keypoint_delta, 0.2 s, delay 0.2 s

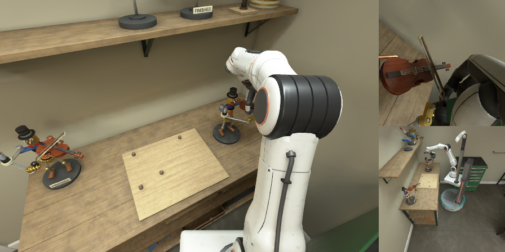R 322 540 618, 5 97 -22, 95 2 31, 5, tips 25 47 154, 26 82 157, 9 64 89, -14 61 80, -31 59 72. Base. Head 0 45. Camera 803, 0 71 71, 100 0 0

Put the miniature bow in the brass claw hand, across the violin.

R499508499506500502497500499t501505499i501495499m500500501r500500500l501500501 B500500500
